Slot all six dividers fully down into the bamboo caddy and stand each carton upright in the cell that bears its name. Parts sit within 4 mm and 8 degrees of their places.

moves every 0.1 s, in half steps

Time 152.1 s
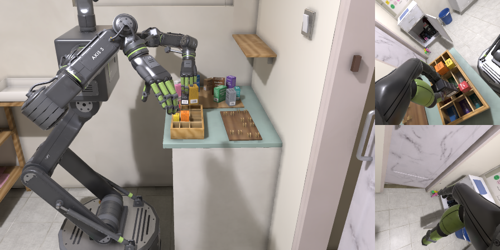C527 R480593458500600500580500441096t515488623i521606624m504606625r487607622l472604602e410586433 L496640608500600500504500600016t516470624i521438625m506438625r490460566l479461559e449596687

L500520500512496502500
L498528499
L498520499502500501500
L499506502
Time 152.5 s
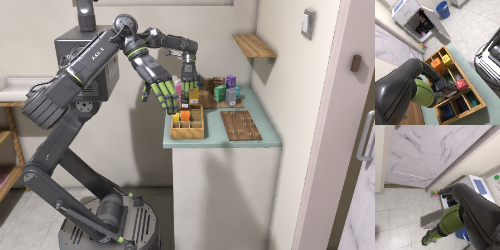C527 R480593458500600500580500441096t515488623i521606624m504606625r487607622l472604602e410586433 L496645607499600506502494600016t516470624i521438625m506438625r490460566l479461559e451597686

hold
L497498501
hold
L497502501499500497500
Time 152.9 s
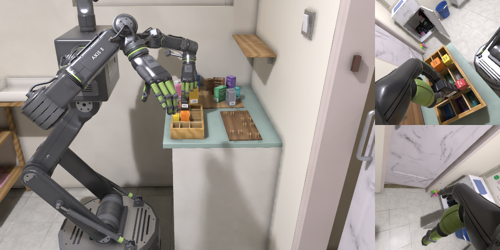C527 R480593458500600500580500441096t515488623i521606624m504606625r487607622l472604602e410586433 L496645607500600506502494600016t516470624i521438625m506438625r490460566l479461559e451597686

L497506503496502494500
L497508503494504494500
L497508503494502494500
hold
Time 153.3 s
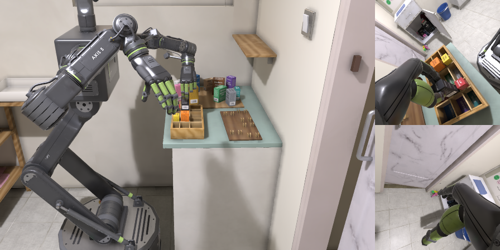C527 R480593458500600500580500441096t515488623i521606624m504606625r487607622l472604602e410586433 L496647608503600502504497600016t516470624i521438625m506438625r490460566l479461559e449598687

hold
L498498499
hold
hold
